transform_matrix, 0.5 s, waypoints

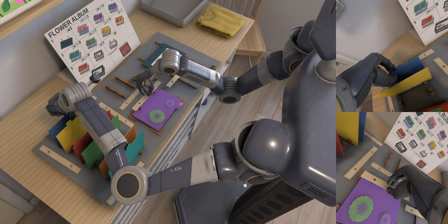R 542 -7 88, -12 5 -99, 99 -5 -12, 6, tips 15 35 124, 23 54 124, 7 58 125, -10 43 57, -22 42 52. L 693 272 143, 0 0 -100, -100 1 0, 5, tips 15 -36 124, 24 -55 126, 6 -56 125, -10 -40 66, -21 -39 60. Base. Camera 161 547 941, 24 -51 -83, -85 -53 7
right matrix: 0.054 0.992 -0.117 0.542 0.998 -0.049 0.046 -0.007 0.040 -0.120 -0.992 0.088; gripper: 0.006; thumb: 0.015 0.035 0.124; index: 0.023 0.054 0.124; middle: 0.007 0.058 0.125; ring: -0.010 0.043 0.057; little: -0.022 0.042 0.052
left matrix: -0.007 -1.000 -0.002 0.693 -1.000 0.007 0.002 0.272 -0.002 0.002 -1.000 0.143; gripper: 0.005; thumb: 0.015 -0.036 0.124; index: 0.024 -0.055 0.126; middle: 0.006 -0.056 0.125; ring: -0.010 -0.040 0.066; little: -0.021 -0.039 0.060
base: 0.000 0.000 0.000

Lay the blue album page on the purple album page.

right matrix: 0.054 0.992 -0.117 0.543 0.998 -0.049 0.046 -0.007 0.040 -0.119 -0.992 0.084; gripper: 0.000; thumb: 0.016 0.040 0.122; middle: 0.006 0.055 0.124
left matrix: -0.007 -1.000 -0.003 0.693 -1.000 0.007 0.002 0.272 -0.002 0.003 -1.000 0.143; gripper: 0.000; thumb: 0.017 -0.057 0.116; index: 0.021 -0.041 0.121; middle: 0.005 -0.044 0.120; ring: -0.010 -0.040 0.064; little: -0.021 -0.039 0.058
